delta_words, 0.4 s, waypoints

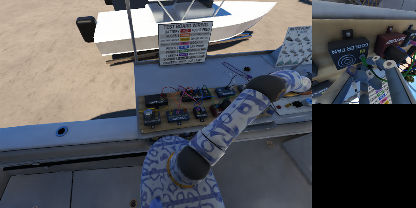R 527 579 415, -49 85 20, -79 -53 31, 21, tips 0 28 101, 13 8 144, -11 7 144. Base. Head -8 55. Camera 649, 0 82 58, 100 0 0

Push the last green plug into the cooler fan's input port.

R down 14 away 1 tipaway 0 close 16t500500500i478494489m521494488 B500501500 E500499
